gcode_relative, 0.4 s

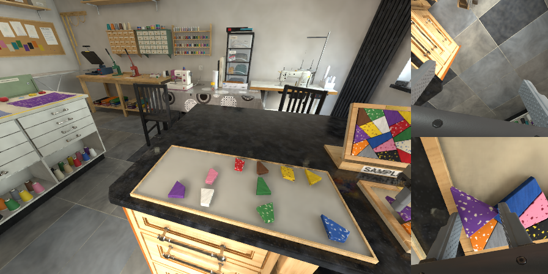R 140 -626 50, 0 -1 -100, -63 -78 0, 49. L 218 263 433, 0 0 -100, 0 100 0, 110. Base. Head -23 31. Camera 123 -35 413, 79 -34 -51, -39 -92 0

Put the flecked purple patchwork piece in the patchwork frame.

T1 G91 G1 X1.0 Y0.3 Z-0.1 A0.0 B0.0 C0.0 S42.6
